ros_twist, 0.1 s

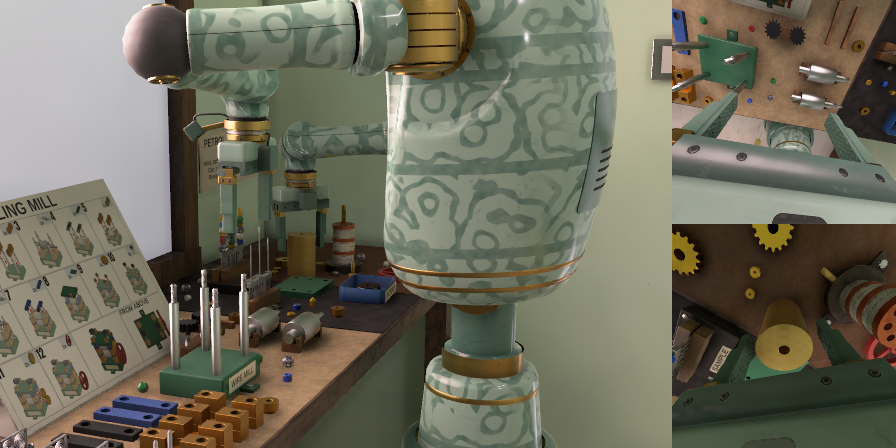R 481 -392 72, -1 0 -100, -65 -76 1, 78. L 346 118 220, 1 1 -100, 2 -100 -1, 110. Base. Camera -320 1424 491, 36 -91 -19, -93 -37 1

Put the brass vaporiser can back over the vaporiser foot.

right_twist: {linear: {x: 0.000, y: 0.000, z: 0.000}, angular: {x: 0.00, y: 0.00, z: 0.00}}
right_gripper: {position: 0.078}
left_twist: {linear: {x: 0.000, y: 0.000, z: 0.000}, angular: {x: 0.00, y: 0.00, z: 0.00}}
left_gripper: {position: 0.110}
cmd_vel: {linear: {x: 0.000, y: 0.000}, angular: {z: 0.00}}
